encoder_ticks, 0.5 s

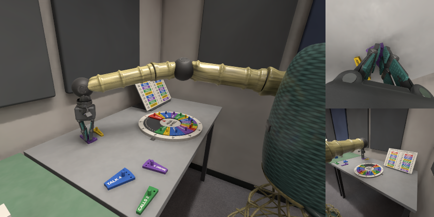R joints 96 -2 69 47 -70 -78 -84, 938 152 24, 0 1 -100, 76 65 0, 10. Torso joints 561. Camera 353 644 417, 36 -87 -33, -92 -40 5
3142,2024,2828,2588,1249,1158,1092,10,561

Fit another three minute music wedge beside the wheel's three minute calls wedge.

3168,2033,2844,2602,1253,1133,1109,0,558
